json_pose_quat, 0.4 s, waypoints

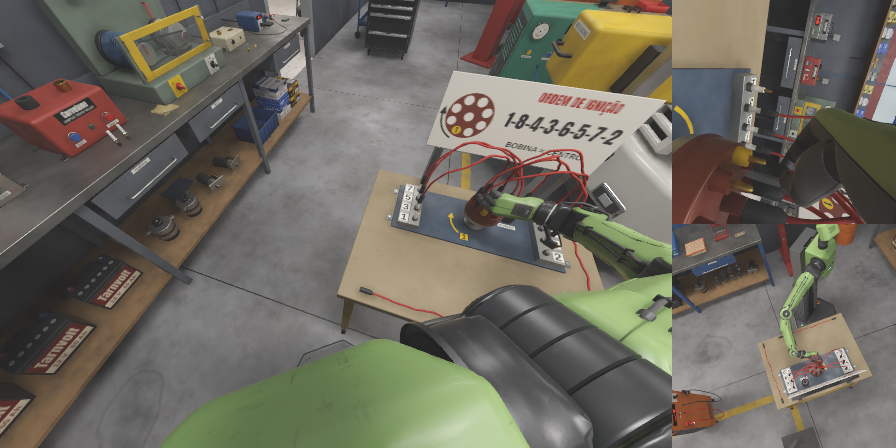R 411 -620 163, 86 -26 -44, 31 95 5, 0, tips 12 50 119, 14 69 127, 7 45 63, -10 42 56. Base. Head -18 56. Camera 115 -17 701, 53 -18 -83, -31 -95 0
{"arm": {"position": [0.411, -0.620, 0.163], "rotation": [0.525, 0.146, 0.836, -0.063], "gripper": 0.000, "thumb": [0.012, 0.050, 0.119], "index": [0.014, 0.069, 0.127], "middle": [0.007, 0.045, 0.063], "ring": [-0.010, 0.042, 0.056]}, "base": [0.000, 0.000, 0.000], "head": [-0.315, 0.977]}

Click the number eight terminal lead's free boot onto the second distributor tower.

{"arm": {"position": [0.409, -0.620, 0.159], "rotation": [0.521, 0.146, 0.839, -0.061], "thumb": [0.019, 0.071, 0.105], "index": [0.025, 0.019, 0.100], "middle": [0.007, 0.045, 0.064], "ring": [-0.010, 0.042, 0.057]}, "base": [0.000, 0.000, -0.001]}
